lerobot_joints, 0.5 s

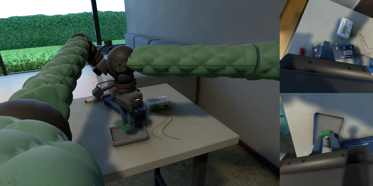R joints 78 4 -83 72 76 -92 -45, 845 203 48, 0 0 -100, 93 36 0, 24. L joints 73 19 -49 42 90 -85 -69, 1089 177 123, 6 -64 -77, -99 -10 0, 0. Torso joints 614. Camera 356 304 372, 88 -26 -40, -31 -95 -5
{"right_j1.pos": 78.1, "right_j2.pos": 4.0, "right_j3.pos": -82.7, "right_j4.pos": 71.6, "right_j5.pos": 76.3, "right_j6.pos": -92.0, "right_j7.pos": -44.6, "right_grip.pos": 22, "left_j1.pos": 72.9, "left_j2.pos": 19.4, "left_j3.pos": -48.7, "left_j4.pos": 42.4, "left_j5.pos": 89.8, "left_j6.pos": -85.0, "left_j7.pos": -68.9, "left_grip.pos": 0, "t1.pos": 614.0}

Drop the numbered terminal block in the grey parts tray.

{"right_j1.pos": 77.2, "right_j2.pos": 3.9, "right_j3.pos": -83.1, "right_j4.pos": 71.3, "right_j5.pos": 75.6, "right_j6.pos": -91.3, "right_j7.pos": -44.8, "right_grip.pos": 0, "left_j1.pos": 72.9, "left_j2.pos": 19.4, "left_j3.pos": -48.7, "left_j4.pos": 42.3, "left_j5.pos": 89.8, "left_j6.pos": -84.9, "left_j7.pos": -69.0, "left_grip.pos": 0, "t1.pos": 614.0}
